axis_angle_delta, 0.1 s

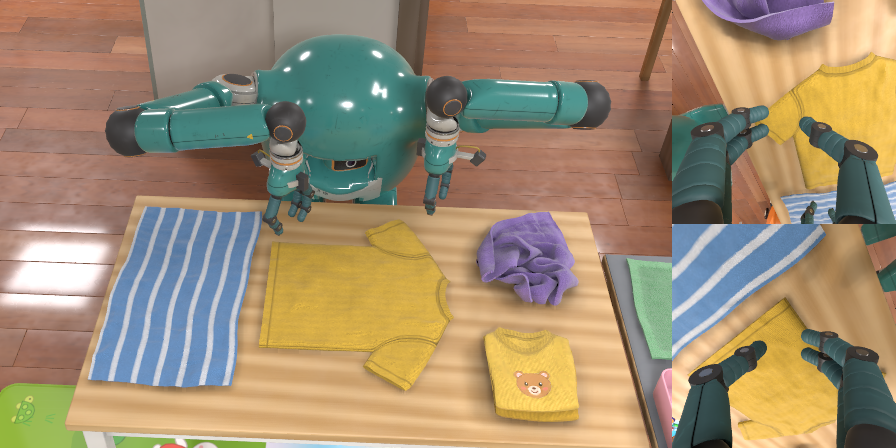R 424 -92 873, 0 0 -100, -83 56 0, 38, tips 0 -28 145, 12 27 146, -12 27 146. L 397 188 916, 1 1 -100, 96 -28 1, 33, tips 0 26 145, 12 -25 146, -12 -25 146. Base. Camera 1634 23 1993, -73 -1 -68, -4 100 2

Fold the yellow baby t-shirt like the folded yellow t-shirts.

right position: -0.1 -0.4 -0.8; rotation: 0.00 0.00 1.00 6.0; gripper: 4.0; thumb: 0.0 -0.1 0.0; index: 0.0 0.1 0.0; middle: 0.0 0.1 0.0
left position: -0.8 -1.7 -1.2; rotation: -0.02 0.05 1.00 8.5; gripper: 4.0; thumb: 0.0 0.3 0.1; index: 0.0 -0.4 0.0; middle: 0.0 -0.4 0.0
